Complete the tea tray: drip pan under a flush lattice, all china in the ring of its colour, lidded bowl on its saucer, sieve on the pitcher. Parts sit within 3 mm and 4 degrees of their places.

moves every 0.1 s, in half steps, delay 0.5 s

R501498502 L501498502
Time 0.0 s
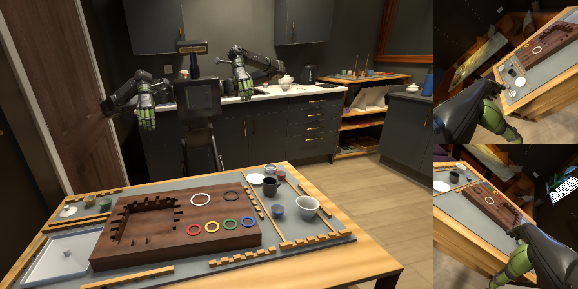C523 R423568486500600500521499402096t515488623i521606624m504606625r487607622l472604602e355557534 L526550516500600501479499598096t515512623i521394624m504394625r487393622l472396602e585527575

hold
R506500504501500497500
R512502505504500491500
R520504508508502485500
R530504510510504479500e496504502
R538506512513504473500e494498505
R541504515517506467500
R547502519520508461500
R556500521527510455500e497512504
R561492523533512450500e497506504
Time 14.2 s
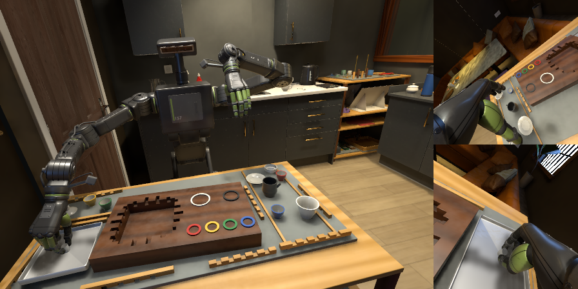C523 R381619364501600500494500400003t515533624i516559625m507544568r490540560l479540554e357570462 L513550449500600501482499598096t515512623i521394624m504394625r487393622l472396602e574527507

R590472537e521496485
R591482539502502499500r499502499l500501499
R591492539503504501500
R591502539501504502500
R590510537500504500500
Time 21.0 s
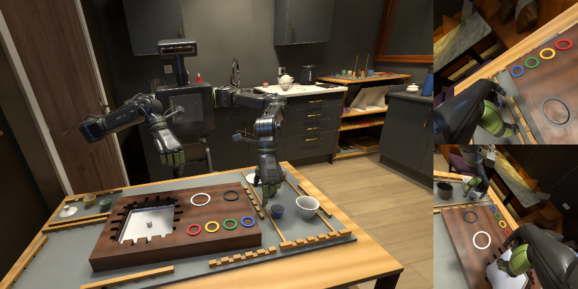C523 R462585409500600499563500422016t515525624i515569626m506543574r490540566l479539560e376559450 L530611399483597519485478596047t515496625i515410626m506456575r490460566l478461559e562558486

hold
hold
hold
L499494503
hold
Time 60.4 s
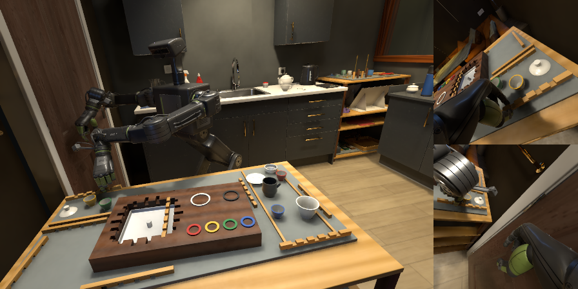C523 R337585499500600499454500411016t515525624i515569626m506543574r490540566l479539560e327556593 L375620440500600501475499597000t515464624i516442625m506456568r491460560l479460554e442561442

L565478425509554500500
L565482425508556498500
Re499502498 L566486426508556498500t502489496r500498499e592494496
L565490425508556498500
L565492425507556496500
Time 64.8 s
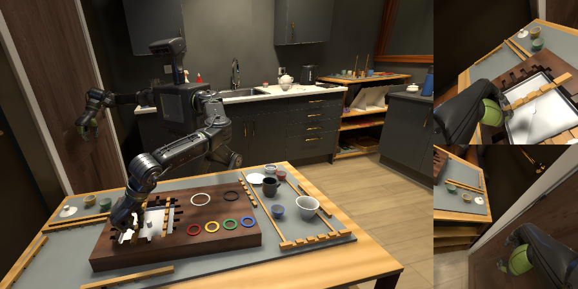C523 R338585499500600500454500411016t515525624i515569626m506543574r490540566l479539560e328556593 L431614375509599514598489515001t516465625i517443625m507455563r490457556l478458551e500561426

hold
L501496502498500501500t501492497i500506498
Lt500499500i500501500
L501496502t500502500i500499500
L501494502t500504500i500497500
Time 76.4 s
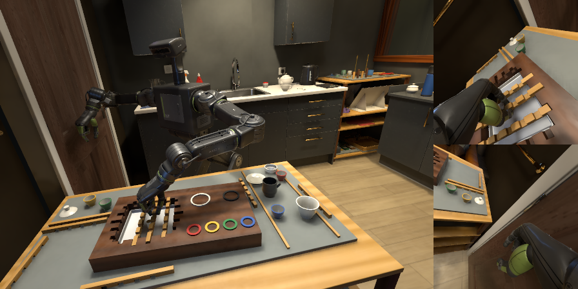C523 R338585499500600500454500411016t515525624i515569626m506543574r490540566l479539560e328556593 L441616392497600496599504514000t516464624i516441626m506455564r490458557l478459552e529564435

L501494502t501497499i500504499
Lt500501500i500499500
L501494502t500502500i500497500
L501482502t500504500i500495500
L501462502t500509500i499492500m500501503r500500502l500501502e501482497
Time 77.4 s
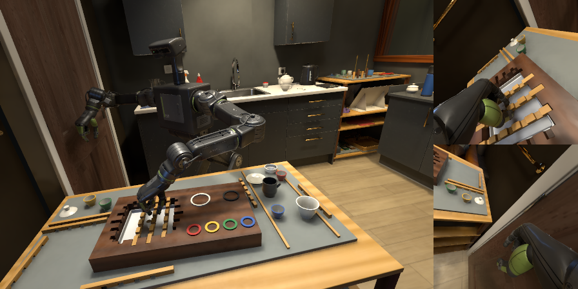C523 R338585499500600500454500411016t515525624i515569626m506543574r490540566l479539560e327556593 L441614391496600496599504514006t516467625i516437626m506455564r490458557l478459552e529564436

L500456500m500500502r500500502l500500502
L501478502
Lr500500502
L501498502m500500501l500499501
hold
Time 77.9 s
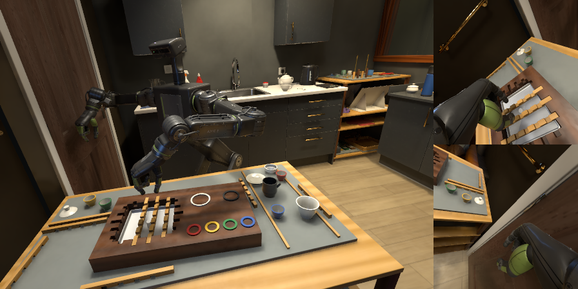C523 R338585499500600500454500411016t515525624i515569626m506543574r490540566l479539560e327556593 L441594392496600496599504514014t515473625i515432626m506455570r490460563l479462556e529558435

Lm500501501
Lm500501501
B499501501
Lm500500501 B495506505
B489512510
B483518515
B478524520
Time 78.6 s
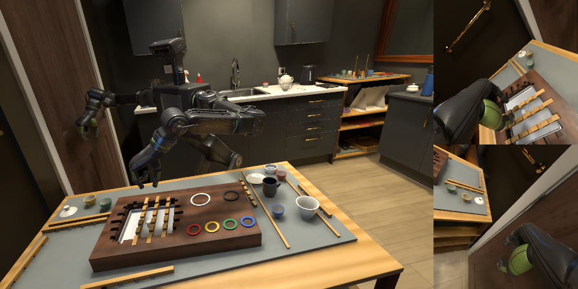C523 R338585499500600500454500411016t515525624i515569626m506543574r490540566l479539560e327556593 L441588391496600496599504514014t515473625i516433626m506456573r490459566l478461559e528557434

B472530525
B468535529
B464538532
B461541535
B457545538
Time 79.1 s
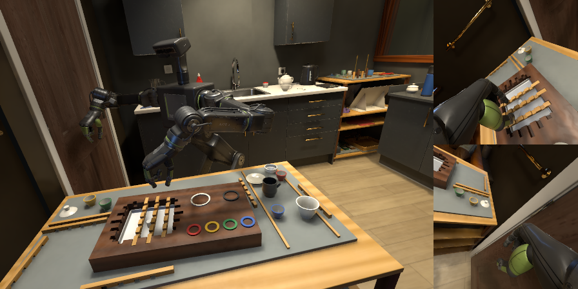C523 R347585496500600500457500410016t515525624i515569626m506543574r490540566l479539560e333556590 L454588392497600496598504517013t515473625i516433626m506456574r490459566l478461559e538557437

B454547540
B453549542
B452550543
B452550543
B452549542
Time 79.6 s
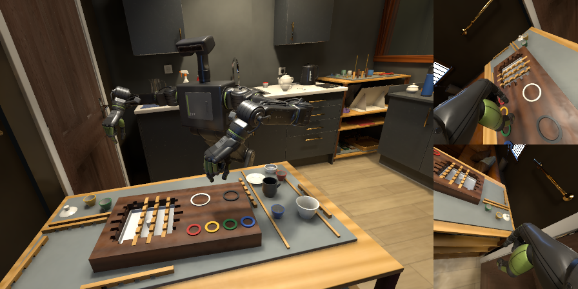C523 R382585487500600500468500405016t515525624i515569626m506543574r490540566l479539560e355556579 L501588397497600496596504529013t515473625i516433626m506456574r490459566l478461559e576557450

B454547540
B456545539
B460542537
B463539534
B467536530
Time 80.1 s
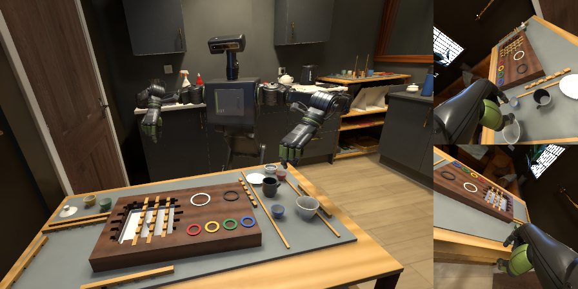C523 R431585482500600500484500401016t515525624i515569626m506543574r490540566l479539560e388556568 L563588412498600495590504544013t515473625i516433626m506456574r490459566l478461559e627557477

B471531526
B476526521
B481520517
B487514512
B493508507
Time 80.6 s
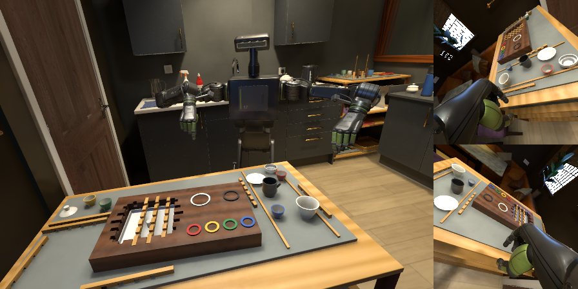C523 R472585484500600500498500400016t515525624i515569626m506543574r490540566l479539560e419556563 L613588433498600495582504557013t515473625i516433626m506456574r490459566l478461559e668557507

hold
hold
hold
hold
hold
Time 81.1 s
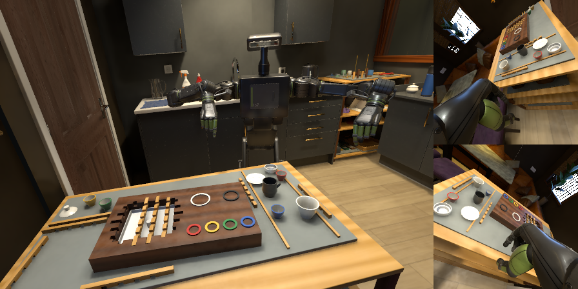C523 R493584487500600499505499400016t515525624i515569626m506543574r490540566l479539560e436556563 L636588447499600495578504562013t515473625i516433626m506456574r490459566l478461559e689557526

R508498494500510500500t500503500i500496500
R513500478500522500500t500504500i500495500
R524506459500536500500t500504500i500494500
R533514445500548500500t500501500i500499499
R541522435500558500500t500504499i500494498
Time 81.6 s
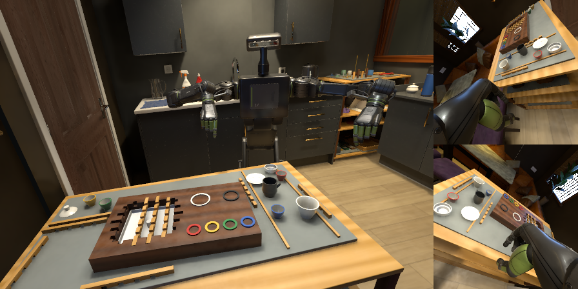C523 R492585486500600500505500400016t515525624i515569626m506543574r490540566l479539560e436556562 L636588446499600495578504562013t515473625i516433626m506456574r490459566l478461559e690557527

R544528431498562501500t500502500i500499500
R544536431498564501500t500504499i500495499r500500499l500500499
R544544431500564500500t501509497i502490497m500500497r500500497l501500498e592502402
R545550430500564500500t501515496i502484495l501501497e594482412
R544554431498564501500t500499501i500502501m500500501r500500501l500500501e598476424
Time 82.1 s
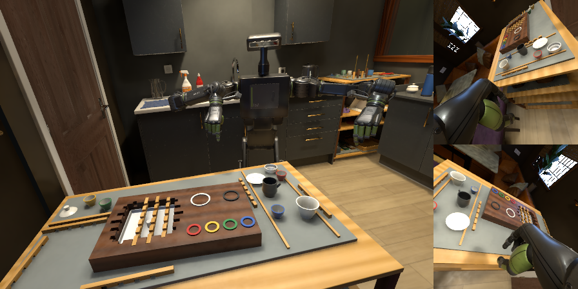C523 R499587476501600500474500404010t515529624i516564625m506544574r490540566l479539560e442558547 L636588446499600495578504562013t515473625i516433626m506456574r490459566l478461559e690557527

R541560435498562501500t499492503i498511503l500500502e605480433
R536564437500558500500e609498445
R529566447500548500500e603522459
R523564461497536499500e587532472
R512550478497522499500
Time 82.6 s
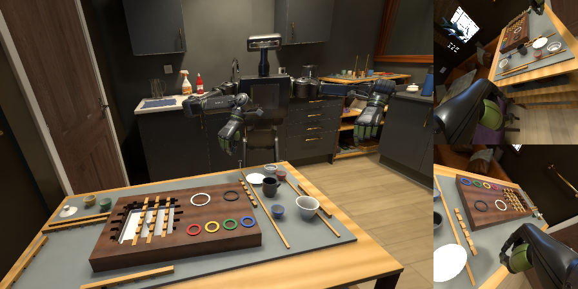C523 R511599456500600500423500436000t516540621i517551622m506544571r490540563l479539557e465560519 L636589446499600495578504562013t515473625i516433626m506456574r490459566l478461559e690558527

R504534494500510500500
R500516500
hold
R496498502
hold
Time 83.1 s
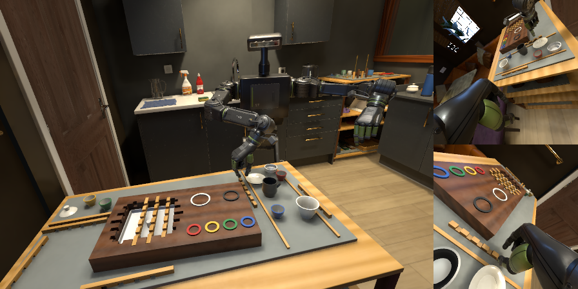C523 R520617441500600500403500476007t515531624i516562625m506544574r490540566l479539559e493561506 L636589446499600495578504562013t515473625i516433626m506456574r490459566l478461559e690557527

hold
hold
R496498502
R495496503
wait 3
R498510501497500499500
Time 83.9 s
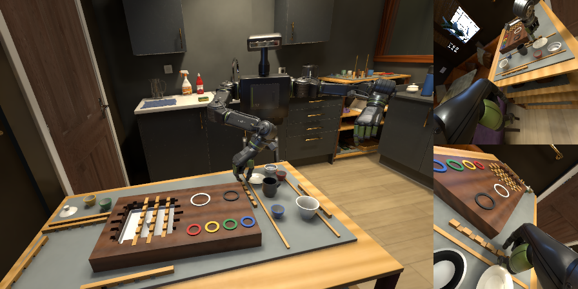C523 R521620441499600500402499478007t515531624i516562625m506544574r490540566l479539559e497564506 L636588446499600495578504562013t515473625i516433626m506456574r490459566l478461559e690557527

R499522498
R497524499
R498520501
R499512503
hold
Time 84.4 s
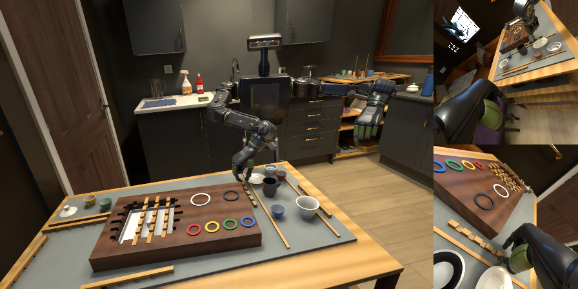C523 R520620441500600499402499478007t515531624i516562625m506544574r490540566l479539559e496564506 L636588446499600495578504562013t515473625i516433626m506456574r490459566l478461559e690557527

hold
hold
R497498504t500506500i500497501
R497498504502502499500
Ri500495500
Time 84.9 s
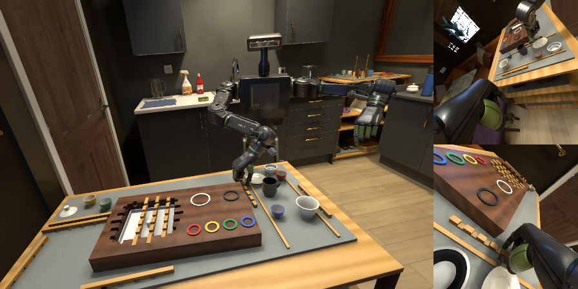C523 R520626440500600499402500478007t515531624i516562625m506544574r490540566l479539559e497567506 L636588446499600495578504562013t515473625i516433626m506456574r490459566l478461559e690557527

Rt500505500i501493500
Rt500503499i501495499
Rt500508497i501492497m500500498r500500499l500500499
Rt501512495i502488495m500500497r500500497l501500497
R498496501m500500497
R498482501t501513496i502488496m500500497r500500497l501501497
R497464504m500500497r500500497l501500497
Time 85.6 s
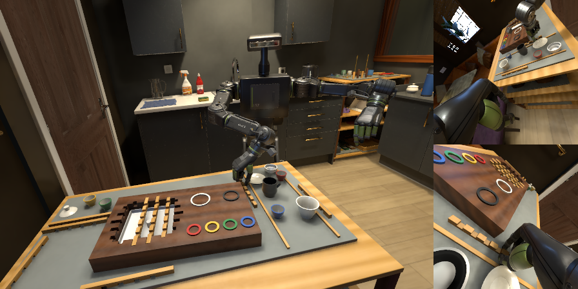C523 R520626440500600500402500479001t515535625i515560626m506544574r490540566l479539559e497567506 L636588446499600495578504562013t515473625i516433626m506456574r490459566l478461559e690557527

R497440504t501512497m500500497
R498418501m500500497r500500497l500500498e496454496
R498404501e495446498
R499398503m500500497r500501497l500501498e496438497
R499402503e501428502
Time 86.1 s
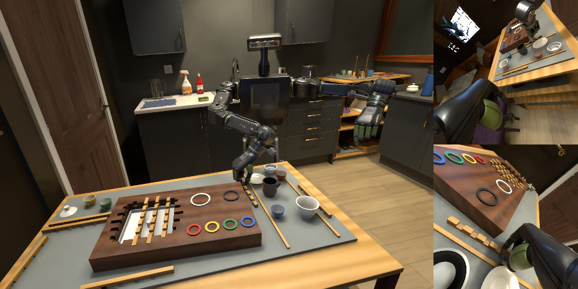C523 R520624440500600500402500479000t515536624i516558626m506544571r490540563l479539556e497566506 L636588446499600495578504562013t515473625i516433626m506456574r490459566l478461559e690557527

R497414504t502512496m500500497l500501498e507428501
R496438502m500500497r499501499e506450504
R498460501e508470503
R499480503e507482501
R499492503m500501499r500501499l500501499
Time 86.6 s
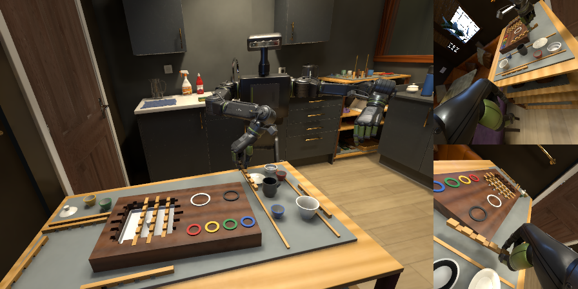C523 R520603440500600499402500479000t515536625i516558626m506544567r491540559l479540553e495554505 L636588446499600495578504562013t515473625i516433626m506456574r490459566l478461559e690557527

hold
hold
hold
B500496504
B500489510
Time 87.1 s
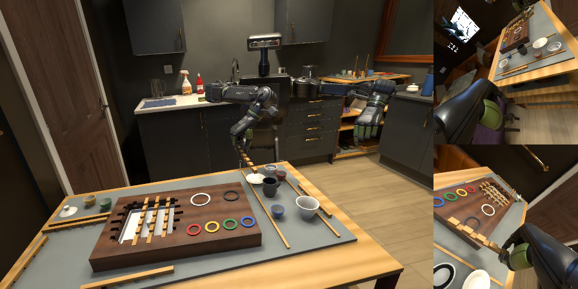C523 R520588441500600500402500479000t515536624i516558626m506544563r490541557l479541551e496541506 L636589446499600495578504562013t515473625i516433626m506456574r490459566l478461559e690557527

L495496503 B500481517
B500474523
B500466530
B500460537
B501454543
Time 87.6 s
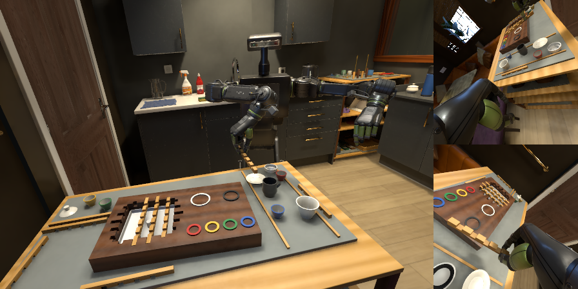C523 R520588440500600500402500479000t515537624i516558626m506545562r490542556l478542551e496541506 L637589446499600495578504562013t515473625i516433626m506456574r490459566l478461559e689557528

B501449547
B502444552
B502440556
B502436559
B502433561
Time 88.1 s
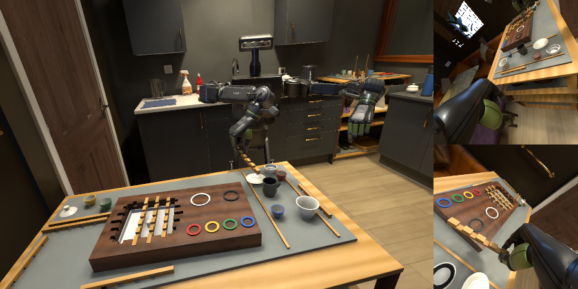C523 R519588438500600500405500469000t515536624i516558626m506545562r490542556l478542551e488541500 L634588456499600495571504570013t515473625i516433626m506456574r490459566l478461559e679557542

B503430564
B503430565
B503430565
B503431565
B503432563
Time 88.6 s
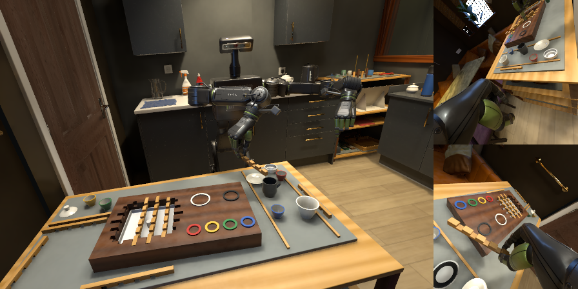C523 R518588432500600500413500451000t515537624i516558626m506545562r490542556l478542551e476541487 L627588473500600495556504583013t515473625i516433626m506456574r490459566l478461559e654557566

B502434561
B502437558
R496498502499500498500 B502441555
R498498501 B501445551
B501450546
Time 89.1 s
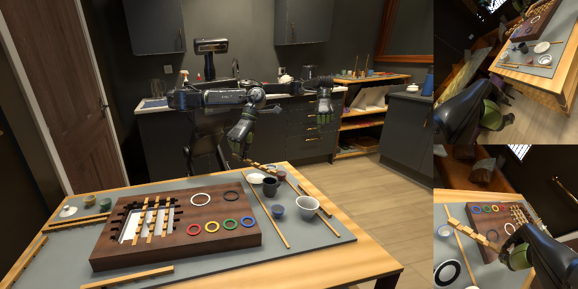C523 R519588426500600500428500430000t515537624i516558626m506545562r490542556l478542551e464541468 L615588492502600495533504594013t515473625i516433626m506456574r490459566l478461559e617557589

B501456540
B500462535
B500469530
B500477522
B500483515
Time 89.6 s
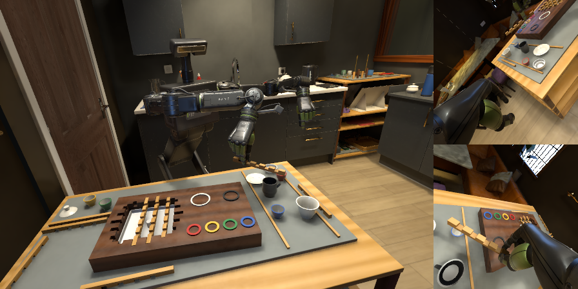C523 R521588420501600500445500416000t515537624i516558626m506545562r490542556l478542551e458541450 L600588506503600496512504599013t515473625i516433626m506456574r490459566l478461559e581557601

B500491508
hold
hold
hold
hold
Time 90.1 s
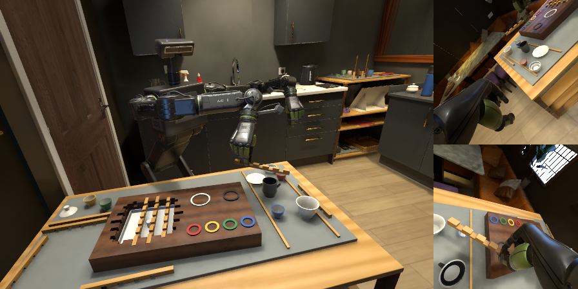C523 R522588417501600500456500410000t515537624i516558626m506545562r490542556l478542551e457541438 L590588512504600496499504600013t515473625i516433626m506456574r490459566l478461559e559557604

hold
hold
hold
hold
R484498495502492499500
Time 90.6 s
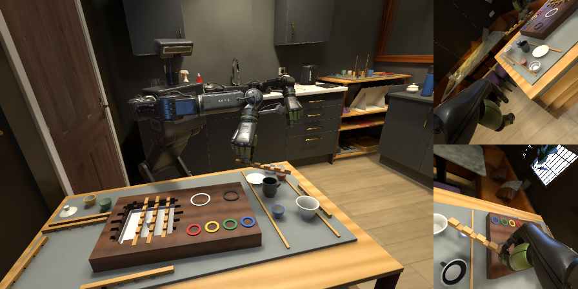C523 R523588417501600500457500410000t515537624i516558626m506545562r490542556l478542551e456541437 L589589513503600496498504600013t515473625i516433626m506456574r490459566l478461559e557557605

R466498486501482497500e455486469
R444498474503468496500e423474454
R427500470505458497500
R415500465507450496500
R410502463507446496500
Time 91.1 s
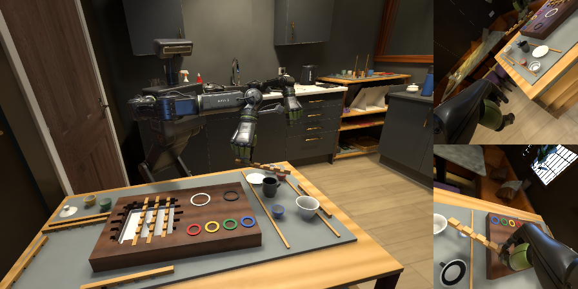C523 R523588417501600500457500410000t515537624i516558626m506545562r490542556l478542551e456541437 L589588513504600496498504600013t515473625i516433626m506456574r490459566l478461559e557557604

R406504460506444499500
R409506461506442499500
R409508461509442500500
R406508460507444501500
R408508459507444501500
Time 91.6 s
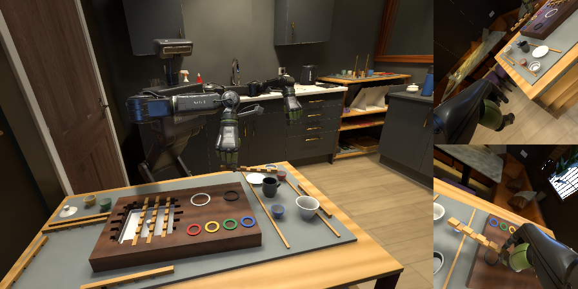C523 R508588410503600504489504401000t515537624i516558626m506545562r490542556l478542551e432538424 L589588513503600496498504600013t515473625i516433626m506456574r490459566l478461559e557557604

R409512461508444503500
R409512461506444504500
R410512460505444502500
R410516460506442504500
R410518463504442504500
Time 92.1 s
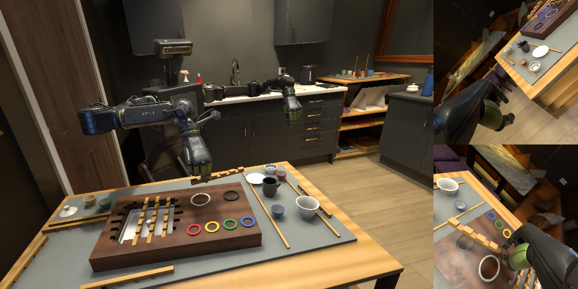C523 R482591399499599511542511410000t515537624i516558626m506545562r490542556l478542551e395544419 L589588513503600496498504600013t515473625i516433626m506456574r490459566l478461559e557557605

R412518464503444505500
R412520464503444505500e487500509
R413526465504442507500
R416528466501444506500
R427534472501452506500
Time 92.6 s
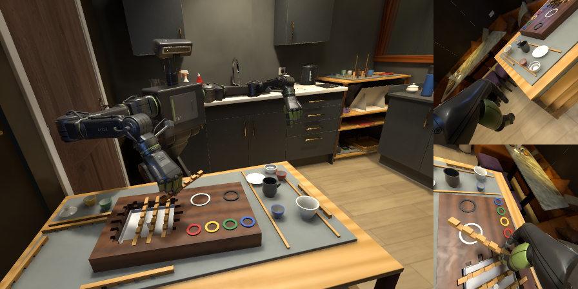C523 R457595387489598515582517445000t515537624i516558626m506545562r490542556l478542551e374549425 L589588513504600496498504600013t515473625i516433626m506456574r490459566l478461559e557557604

R439536477501460506500
R461532486500474504500
R479524495499488503500
R493512499
R498502501500498500500
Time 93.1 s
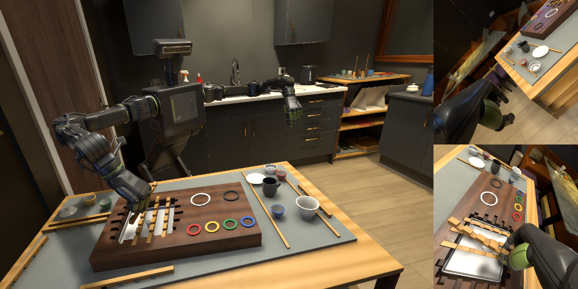C523 R433602377478597509597523494000t515537624i516558626m506545562r490542556l478542551e370551426 L589588513504600496498504600013t515473625i516433626m506456574r490459566l478461559e557557604

hold
hold
hold
hold
R502496504
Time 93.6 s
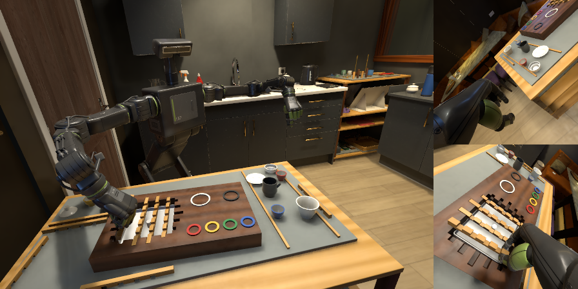C523 R424610373473596504596526514000t515537624i516558626m506545562r490542556l478542551e372553425 L589588513504600496498504600013t515473625i516433626m506456574r490459566l478461559e557557604

hold
R500498504
R499498503
hold
hold
R499500503498500501500
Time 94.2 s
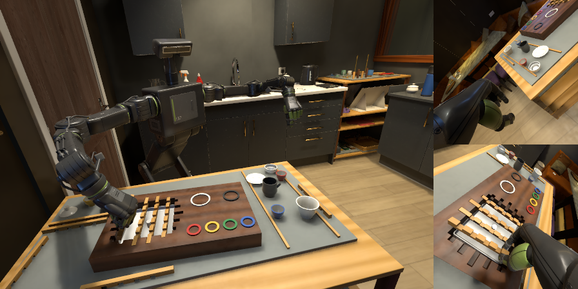C523 R424610373473596504595526515000t515537624i516558626m506545562r490542556l478542551e372553425 L589588513504600496498504600013t515473625i516433626m506456574r490459566l478461559e557557604

R499502503496502500500
R497504504493504499500
R496504502493504499500
R498506501496504500500
R499508503
R499508503502500499500
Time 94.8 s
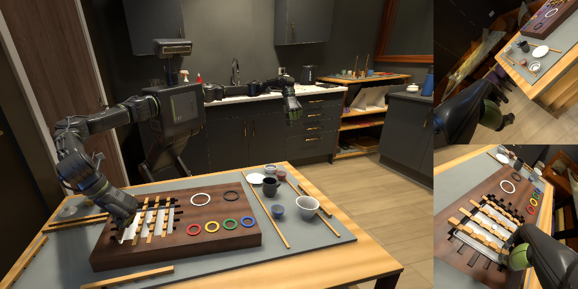C523 R424610373473596504595526515000t515537624i516558626m506545562r490542556l478542551e372553425 L589588513504600496498504600013t515473625i516433626m506456574r490459566l478461559e557557604

R498506505504500500500
R501502506
R504500504
R504500503501500493500
R498502501504500480500
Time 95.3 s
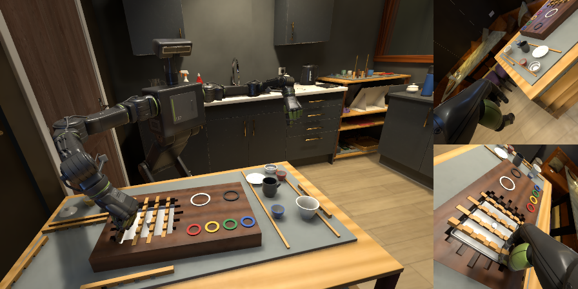C523 R424612373473596500596526511000t515537624i516558626m506545562r490542556l478542551e370554427 L589588513504600496498504600013t515473625i516433626m506456574r490459566l478461559e557557604

R493504499503500471500
R488506499504500469500
R489506501503500471500
R493508499501500484500
R496508502
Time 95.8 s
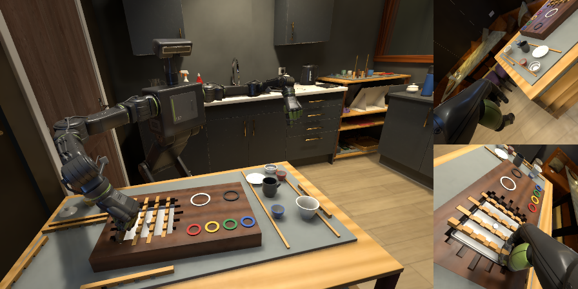C523 R424614374475597502596524511001t515536625i516558626m506545562r490542556l478542551e370554427 L589588513504600496498504600013t515473625i516433626m506456574r490459566l478461559e557557604

hold
hold
hold
hold
Rt501509497i501492497r500501500
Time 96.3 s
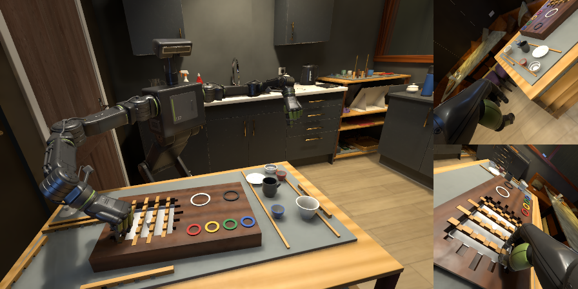C523 R423616373499600506599500512001t515536625i516558626m506545562r490542556l478542551e366556429 L589588513504600496498504600013t515473625i516433626m506456574r490459566l478461559e557557604

R498496501t500503499i500498499r500501500
Rt500499500i500501500r500499500
R501494502t500496500i500503500r500499500
R501482502t500495500i500503500
R500470500500502500500
R504466489499516498500t500498500m500500502r500499502l500500502
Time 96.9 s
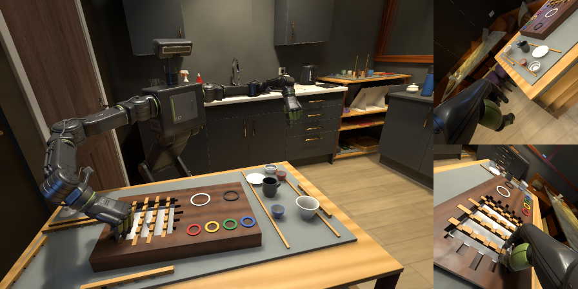C523 R423617373499600506599501512001t515536624i516558626m506545562r490543556l478542550e366556429 L589588513504600496498504600013t515473625i516433626m506456574r490459566l478461559e557557604

R509466478497530499500m500497505r500499506l500499503
R513472469498546501500m500497506r500499505l501498506
R516478461498556501500m500498505l500499503
R517484458497560499500m500501506r500500502l501498503
R518488455497560499500r500500502l501499503
